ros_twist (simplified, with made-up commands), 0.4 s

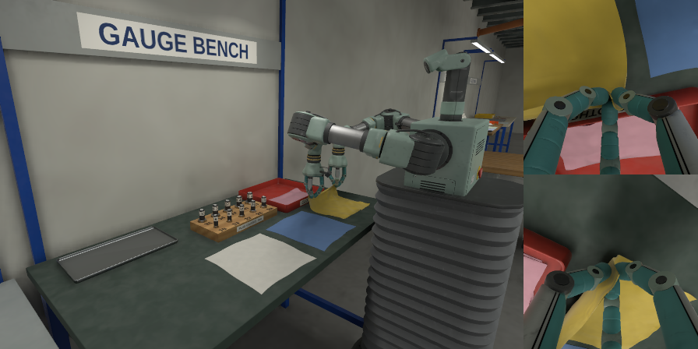R 510 -183 926, 0 -1 -100, -100 0 0, 4, tips 0 -8 147, 8 6 147, -9 7 147. L 509 34 927, 0 -1 -100, -27 96 -1, 4, tips 0 9 147, 9 -6 147, -8 -6 147. Base. Camera -192 1156 1372, 64 -72 -26, -75 -67 0

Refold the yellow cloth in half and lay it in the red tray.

right_twist: {linear: {x: 0.037, y: 0.000, z: -0.035}, angular: {x: 0.00, y: 0.00, z: 0.00}}
right_gripper: {position: 0.000}
right_thumb: {thumb_x: 0.000, thumb_y: 0.000, thumb_z: 0.000}
right_index: {index_x: 0.000, index_y: 0.000, index_z: 0.000}
right_middle: {middle_x: 0.000, middle_y: 0.000, middle_z: 0.000}
left_twist: {linear: {x: 0.037, y: 0.001, z: -0.036}, angular: {x: 0.00, y: 0.00, z: 0.00}}
left_gripper: {position: 0.001}
left_thumb: {thumb_x: 0.000, thumb_y: 0.000, thumb_z: 0.000}
left_index: {index_x: 0.000, index_y: 0.000, index_z: 0.000}
left_middle: {middle_x: 0.000, middle_y: 0.000, middle_z: 0.000}
cmd_vel: {linear: {x: 0.000, y: 0.000}, angular: {z: 0.000}}
